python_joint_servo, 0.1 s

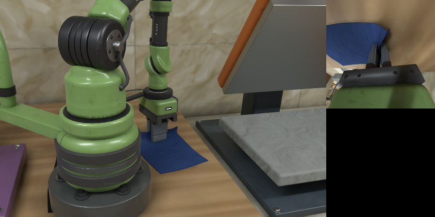R joints -7 57 126 3 -4 35, 239 28 13, 0 0 -100, 49 87 0, 8. Camera -359 -327 369, 80 46 -38, 50 -86 3
arm.servo_j([-0.120, 1.004, 2.203, 0.060, -0.072, 0.610])
arm.gripper.move(0.008)

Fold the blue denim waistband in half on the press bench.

arm.servo_j([-0.108, 1.013, 2.212, 0.060, -0.094, 0.609])
arm.gripper.move(0.007)
